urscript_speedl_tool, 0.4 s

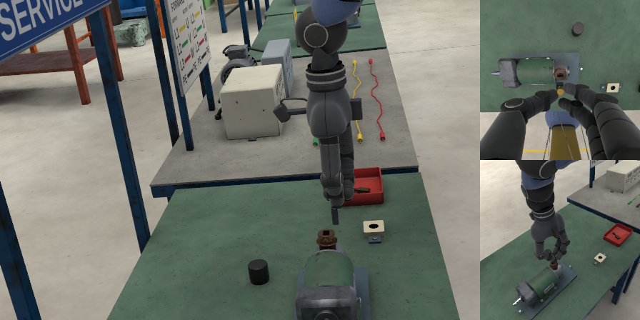R 93 467 987, 0 100 0, 22 0 98, 3, tips 0 -14 176, 15 14 178, -15 8 176. Base. Camera 667, -5 37 93, 99 14 0

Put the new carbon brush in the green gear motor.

speedl(in_tool([0.032, -0.004, 0.017, -0.10, 0.02, 0.00]), a=5)
rq_move(255)
set_thumb([0.000, 0.000, 0.000])
set_index([0.000, 0.000, 0.000])
set_middle([0.000, 0.000, 0.000])
set_base([0.000, 0.000, 0.000])
